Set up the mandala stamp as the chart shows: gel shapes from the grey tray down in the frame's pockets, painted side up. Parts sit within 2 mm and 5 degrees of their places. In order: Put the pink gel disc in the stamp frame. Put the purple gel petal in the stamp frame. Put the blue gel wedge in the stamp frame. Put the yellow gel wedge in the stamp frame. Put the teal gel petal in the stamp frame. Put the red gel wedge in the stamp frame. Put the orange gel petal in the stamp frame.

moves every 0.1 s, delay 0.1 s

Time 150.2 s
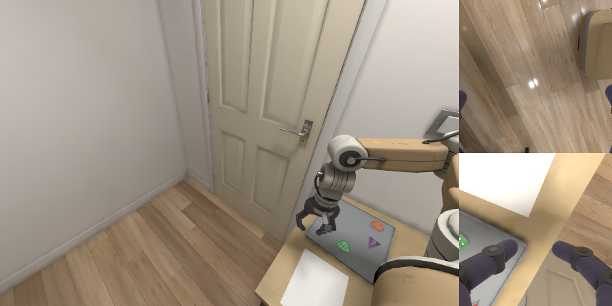C536 R568637331500600500405500532032t500475646i500524646e614549313 L352586176500600500587500550126t500575646i500426647e384502218 E470535

hold
hold
B498496503
B493486510
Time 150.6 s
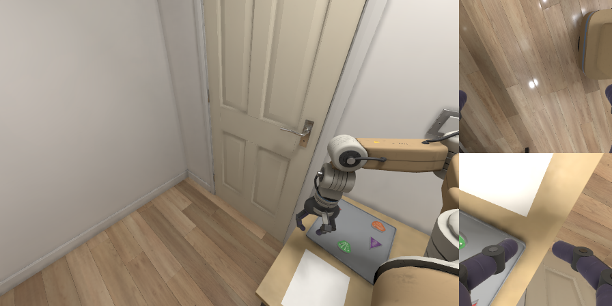C536 R568637331500600500405500532032t500475646i500524646e614550313 L352586176500600500587500550126t500575646i500426647e384502218 E470535

B487474519
B483467524
B483467524
B488475518
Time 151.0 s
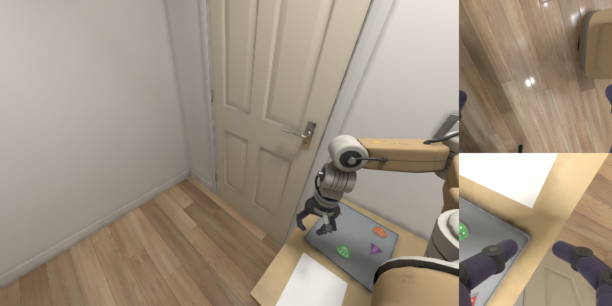C536 R569637331500600500405500532032t500475646i500524646e615549312 L352586176500600500587500550126t500575646i500426647e385502218 E470535

B494487509
hold
hold
hold
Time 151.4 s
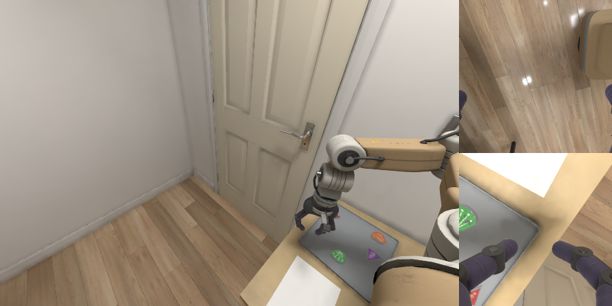C536 R567637331500600500405500532032t500475646i500524646e612550313 L351586176500600500587500550126t500575646i500426647e382502217 E470535

hold
hold
hold
hold
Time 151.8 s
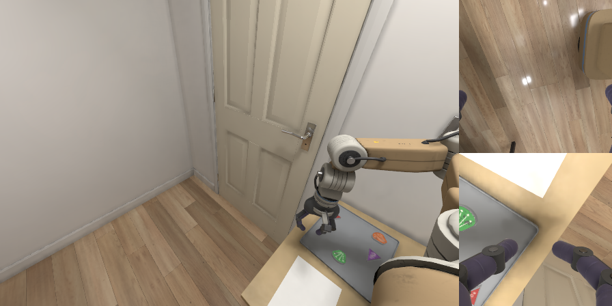C536 R568637331500600500405500532032t500475646i500524646e613550313 L352586176500600500587500550126t500575646i500426647e384502218 E470535

hold
hold
hold
R508502504500504500500
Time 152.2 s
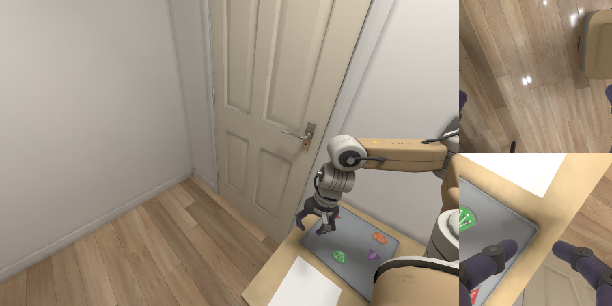C536 R568637331500600500405500532032t500475646i500524646e614550313 L352586176500600500587500550126t500575646i500426647e384502218 E470535

R516505510500508500500
R525508517500512500500
R533511523500515500500
R538513526501516500500
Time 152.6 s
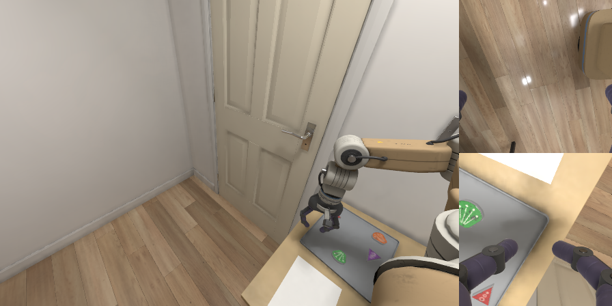C536 R575640337500600500410500544032t500475646i500524646e615549311 L352586176500600500587500550126t500575646i500426647e384502218 E470535

R540514527501516500500
R541514528501516500500
R541515528501516500500
R541515528501516499500
